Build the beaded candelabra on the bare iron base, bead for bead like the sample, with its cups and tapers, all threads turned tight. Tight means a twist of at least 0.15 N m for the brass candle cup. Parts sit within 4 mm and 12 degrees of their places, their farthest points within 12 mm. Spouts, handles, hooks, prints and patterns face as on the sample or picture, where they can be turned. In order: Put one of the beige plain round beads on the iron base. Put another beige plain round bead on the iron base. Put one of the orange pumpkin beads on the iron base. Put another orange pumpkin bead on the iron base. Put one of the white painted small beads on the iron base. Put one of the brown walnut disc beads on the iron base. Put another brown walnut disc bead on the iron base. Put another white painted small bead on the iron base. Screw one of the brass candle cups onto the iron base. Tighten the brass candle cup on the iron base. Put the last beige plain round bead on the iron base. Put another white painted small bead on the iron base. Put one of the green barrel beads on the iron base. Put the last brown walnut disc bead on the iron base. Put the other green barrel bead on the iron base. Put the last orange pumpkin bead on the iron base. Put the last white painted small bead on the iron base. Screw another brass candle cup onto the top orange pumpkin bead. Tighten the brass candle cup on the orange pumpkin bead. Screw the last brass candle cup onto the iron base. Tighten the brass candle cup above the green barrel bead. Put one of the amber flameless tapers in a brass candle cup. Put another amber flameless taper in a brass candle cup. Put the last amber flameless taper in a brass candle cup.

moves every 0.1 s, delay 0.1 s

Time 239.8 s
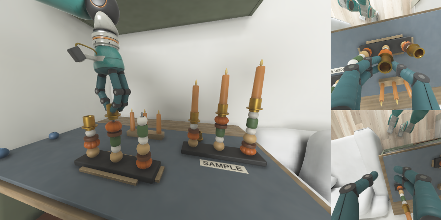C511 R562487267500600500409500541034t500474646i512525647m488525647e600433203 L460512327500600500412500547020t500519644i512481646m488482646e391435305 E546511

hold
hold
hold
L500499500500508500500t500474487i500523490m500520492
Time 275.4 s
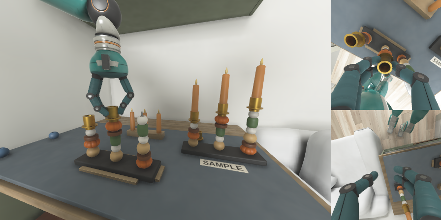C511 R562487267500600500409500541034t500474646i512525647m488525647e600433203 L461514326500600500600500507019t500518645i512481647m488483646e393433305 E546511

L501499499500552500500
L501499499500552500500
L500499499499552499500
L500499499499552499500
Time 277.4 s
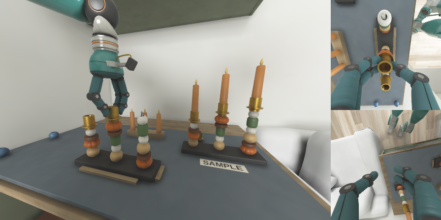C511 R562487267500600500409500541034t500474646i512525647m488525647e600433203 L460514326500600500469500405019t500518645i512481647m488483646e391435305 E546511

Lt500501500i500501500m500501500
Lt500501500i500499500m500499500
Lt500502500i500497500m500497500
L500500499t500502500i500496500m500496500
Lt500503500
Li500497500m500497500
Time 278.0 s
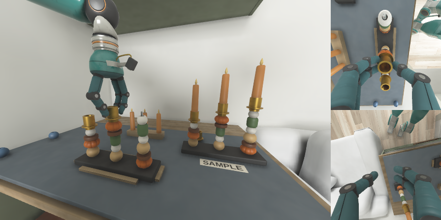C511 R562487267500600499409500541034t500474646i512525647m488525647e600433203 L459513326500600500469500405027t500522645i512477647m488479646e391435305 E546511

Li500499500
Li500499500
Lt500501500m500498500
hold
Lt500501500
Lt500501500
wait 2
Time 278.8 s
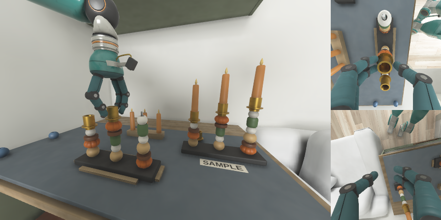C511 R562487267500600500409500541034t500474646i512525647m488525647e600433203 L460513326500600500469500405033t500525645i512475647m488476646e391435305 E546511

L500494500
L500487500
L501481501500499500500
L503480504500496500500t500502500i500499499m500498500
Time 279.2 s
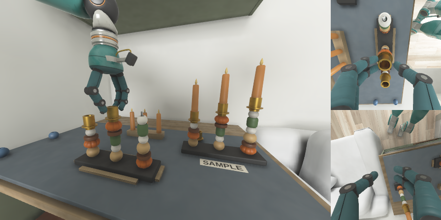C511 R562486267500600500409500541034t500474646i512525647m488525647e600433203 L460509326500600500470500405033t500526645i512475647m488476646e390435304 E546511

L510486514500488500500
L518493524500479500500t500501500
L527500531500470500500i500499500
L532505534500465500500
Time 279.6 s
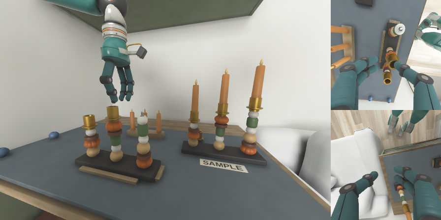C511 R562487267500600500409500541034t500474646i512525647m488525647e600433203 L467505336500600500499500400036t500527645i512474646m488474646e395440314 E546511

L535509533500464500500
L536512532501463501500
L537515531501463501500e537534533
L538516530501463500500
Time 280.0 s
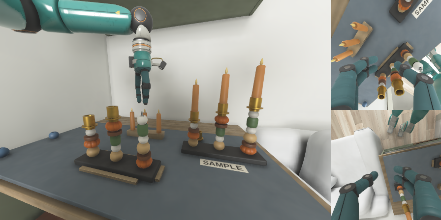C511 R562487267500600500409500541034t500474646i512525647m488525647e600433203 L482510350500600499551499414036t500527645i512474646m488474646e410456331 E546511

L539516527501463500500
L539518523501463500500
L541519521501463500500
L542519518501463500500
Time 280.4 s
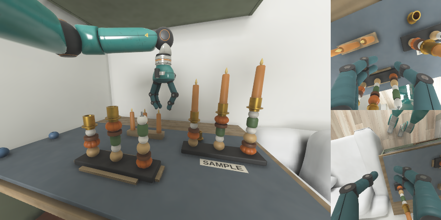C511 R562487267500600500409500541034t500474646i512525647m488525647e600433203 L499517361500600499588500453036t500527645i512474646m488474646e428467339 E546511

L542519515501464500500
L543520513501464500500
L544520512501463500500
L544521510501463500500
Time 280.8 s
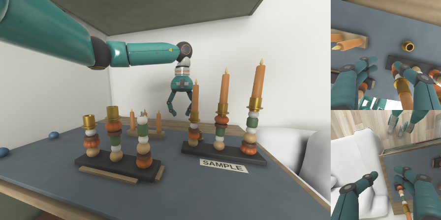C511 R562487267500600499409500541034t500474646i512525647m488525647e600433203 L517526367499600499600501506036t500527645i512474646m488474646e448475342 E546511

L541520508501466500500
L537517506501470499500
L527512504501477499500
L517508503501486500500
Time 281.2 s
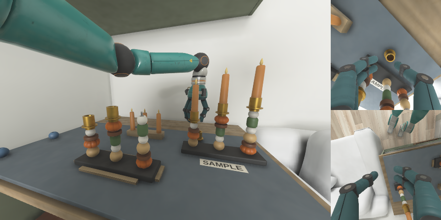C511 R562487267500600499409500541034t500474646i512525647m488525647e600433203 L532533370500600499588501548036t500527645i512474646m488474646e464479340 E546511

L508504502501494500500
hold
hold
L499500500500500500500
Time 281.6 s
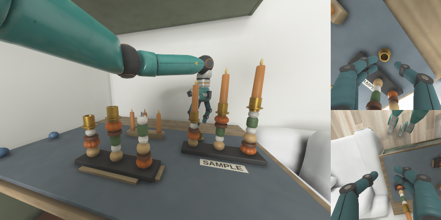C511 R562487267500600500409500541034t500474646i512525647m488525647e600433203 L535534371500600500585500553036t500527645i512474646m488474646e467480340 E546511

L500501500
L499508499
L499516498499500499500
L499524499
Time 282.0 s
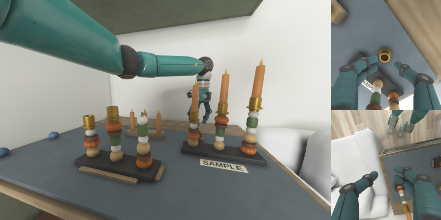C511 R562487267500600500409500541034t500474646i512525647m488525647e600433203 L534538370500600500585500553036t500527645i512474646m488474646e466481340 E546511

L499528499
L499524499
L499516500
L500508501
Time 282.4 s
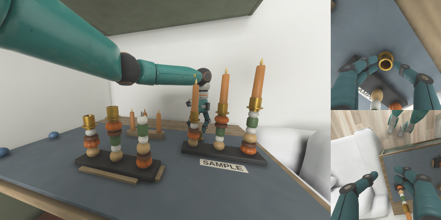C511 R562487267500600499409500541034t500474646i512525647m488525647e600433203 L534547370500600499585500553036t500527645i512474646m488474646e466486339 E546511

L500503500
hold
Lt500496500i500504500m500503500
Lt500495500m500504500
Li500504500
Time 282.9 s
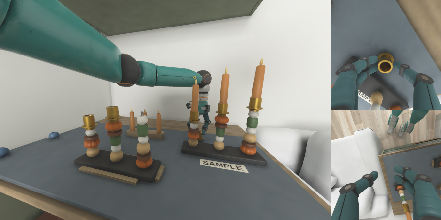C511 R562487267500600500409500541034t500474646i512525647m488525647e600433203 L534548370500600499585500553033t500525645i512476646m488475646e466486339 E546511

Lt500495500i500504500m500504500
Li500504500m500504500
Lt500500501m500504500
Lt500496498i500503499m500502499
Lt500488495i500508497m500507498
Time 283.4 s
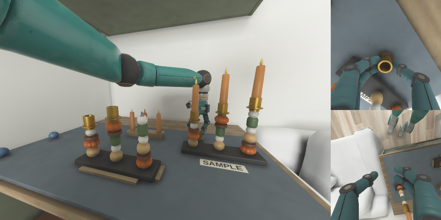C511 R562487267500600500409500541034t500474646i512525647m488525647e600433203 L534548370500600499585500553025t500522646i512480647m488480646e466486339 E546511

Lt500480492i500514495m500512496
Lt500480491i500515494m500513495
Lt500483493i500515495m500512496
Lt500487495i500512496m500510497
hold
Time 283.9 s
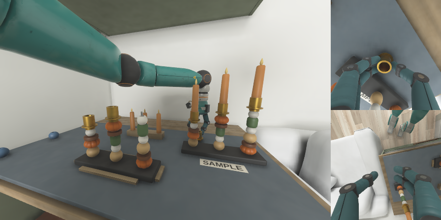C511 R562487267500600499409500541034t500474646i512525647m488525647e600433203 L534548370500600499585500553021t500518644i512480646m488481646e466486339 E546511

hold
L500494500
L500485500
L500471500
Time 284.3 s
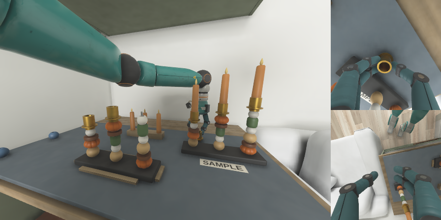C511 R562487267500600499409500541034t500474646i512525647m488525647e600433203 L534547370500600499585500553021t500519645i512480646m488481646e466485339 E546511

L500461500
L497456500500497500500t500485494i500514495m500511496
L492457500500493500500t500483494i500515495m500513496
L480460502500484500500t500481492i500517494m500515495
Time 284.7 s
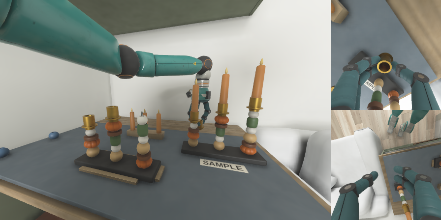C511 R562487267500600500409500541034t500474646i512525647m488525647e600433203 L533530370500600500583500556021t500518645i512480646m488481646e464477341 E546511

L468464501500475500500
L462467496500468500500t500482492m500514495
L461469488499465501500i500516494m500513495
L463471479499464501500t500483493i500515495
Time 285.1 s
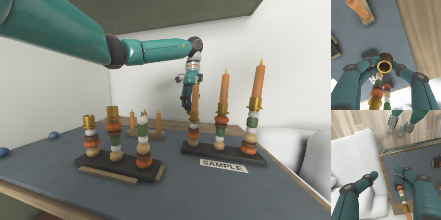C511 R562487267500600499409500541034t500474646i512525647m488525647e600433203 L520515369501600501556499583020t500518645i512480646m488481646e449470342 E546511

L466472472499464500500
L468474466499464500500
L470475463499465501500t500484493m500512496
L471478462499465501500
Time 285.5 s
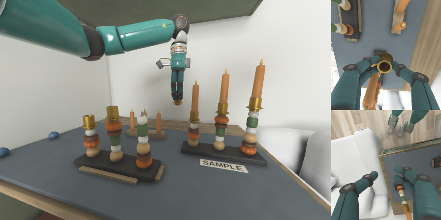C511 R562487267500600499409500541034t500474646i512525647m488525647e600433203 L505503356501600501506499600021t500518645i512480646m488481646e433464340 E546511

L471481460499465500500
L471486458499465500500
L471489458499465500500
L472494460499467500500
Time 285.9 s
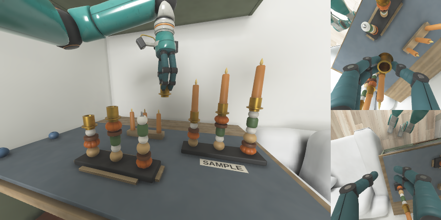C511 R562487267500600499409500541034t500474646i512525647m488525647e600433203 L493496338501600501456499590021t500519645i512480646m488481646e419456335 E546511

L475497464499470500500
L483500473498478500500
L490500483498487500500
L496501492499494500500
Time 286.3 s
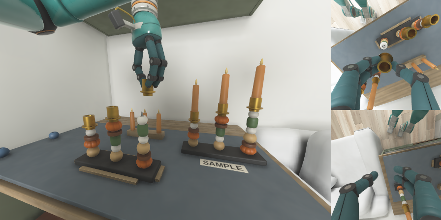C511 R562487267500600500409500541034t500474646i512525647m488525647e600433203 L484495325501600501425500567021t500519645i512480646m488481646e410451330 E546511

L499500498
hold
hold
L499503499
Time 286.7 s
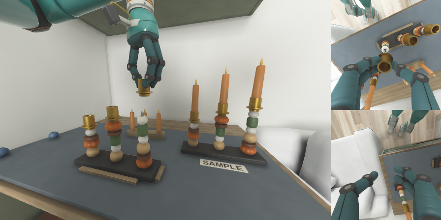C511 R562487267500600499409500541034t500474646i512525647m488525647e600433203 L483495324501600501423500564021t500519645i512480646m488481646e410451329 E546511

L498508497
L496515495
L496519495
L497517497
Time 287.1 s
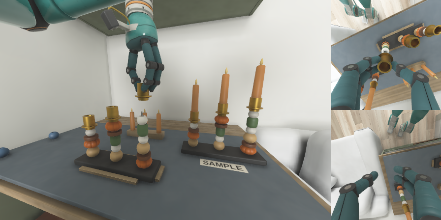C511 R562487267500600500409500541034t500474646i512525647m488525647e600433203 L482499322500600501423500564021t500519645i512480646m488481646e408450328 E546511

L499511499
L500506500
hold
hold
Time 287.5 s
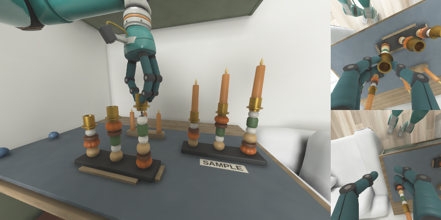C511 R562487267500600500409500541034t500474646i512525647m488525647e600433203 L482504322500600501423500564021t500519645i512480646m488481646e407451328 E546511

hold
L500500500
L500503500
L500505500
L500506500500499500500
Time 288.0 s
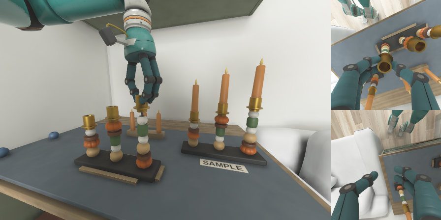C511 R562487267500600500409500541034t500474646i512525647m488525647e600433203 L482505322500600501423500564021t500519645i512480646m488481646e407451328 E546511

L500506500
L500504500
hold
hold
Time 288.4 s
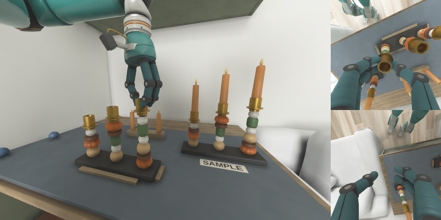C511 R562487267500600500409500541034t500474646i512525647m488525647e600433203 L482507322501600501423500564021t500519645i512481646m488482646e407451328 E546511

L500501500500504500500t500478490i500519492m500516494
L501500500500517500500t500471485i500525489m500522491
L501500500501530501500t500470484m500522490
L501500500501539500500i500526489m500522491
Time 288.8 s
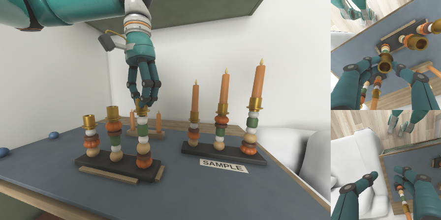C511 R562487267500600499409500541034t500474646i512525647m488525647e600433203 L482507322500600501440500580020t500518645i512481646m488482645e407452328 E546511

L501500500500544500500t500470484
L501501500500546500500
L501501500501546500500
L501500500501546500500
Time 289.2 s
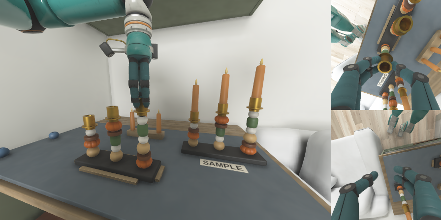C511 R562487267500600500409500541034t500474646i512525647m488525647e600433203 L482507322501600501501499600020t500518645i512481646m488482645e407452328 E546511

L501500500501546500500
L501501500500545500500
L501501500500545500500
L501500500501546500500
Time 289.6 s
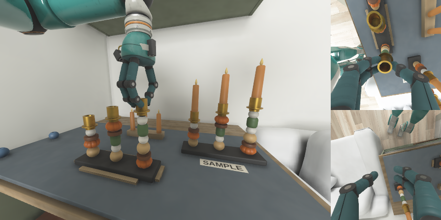C511 R562487267500600500409500541034t500474646i512525647m488525647e600433203 L482507321501600500563499577019t500518645i512481646m488482645e408453329 E546511

L500500500501546500500
L500501500501546500500
L500501500501546500500
L500500500500546500500
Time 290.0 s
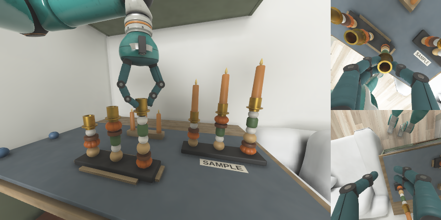C511 R562487267500600500409500541034t500474646i512525647m488525647e600433203 L482507321501600501598499520020t500518645i512481646m488482645e408454329 E546511

L500500501500545500500
L500501501500545500500
L500501500501546499500
L500500501500546499500
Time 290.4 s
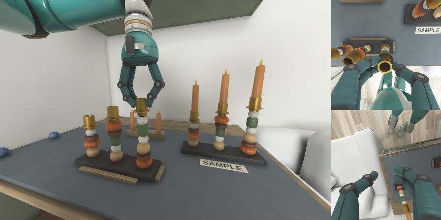C511 R562487267500600500409500541034t500474646i512525647m488525647e600433203 L482507321501600501589500454019t500518645i512481646m488482645e408455330 E546511

L500500501500546500500
L500501501500546500500
L500501501500545499500
L500500501500545499500
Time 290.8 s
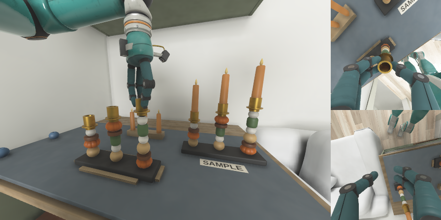C511 R562487267500600500409500541034t500474646i512525647m488525647e600433203 L482507321501600500541500409019t500518645i512482646m488482645e408456329 E546511

L500500501501546500500
L500501501501546500500
L500501501500546500500
L501501501500546500500
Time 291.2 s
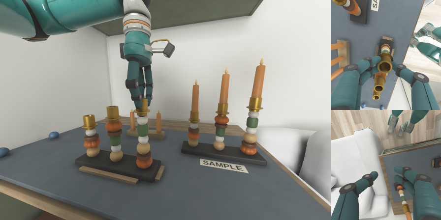C511 R562487267500600500409500541034t500474646i512525647m488525647e600433203 L482507321501600500474501403019t500518645i512482646m488482645e408457330 E546511

L501500501500545500500
L501500501500545500500
L501501501500546500500
L501501501500546500500
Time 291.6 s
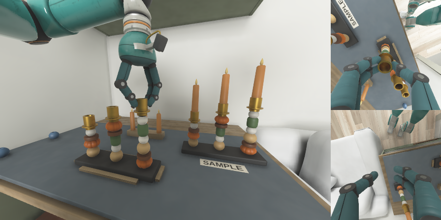C511 R562487267500600500409500541034t500474646i512525647m488525647e600433203 L482507321500600500419500441019t500519645i512482646m488482645e408459330 E546511

L501500501500544500500
L501500501500540500500
L501501501500531500500
L501501500500516500500
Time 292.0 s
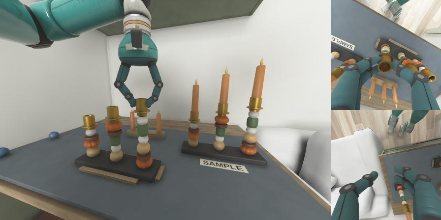C511 R562487267500600500409500541034t500474646i512525647m488525647e600433203 L482507321500600500400500494019t500519645i512482646m488483645e408461331 E546511

hold
hold
L500500500500500500500
hold
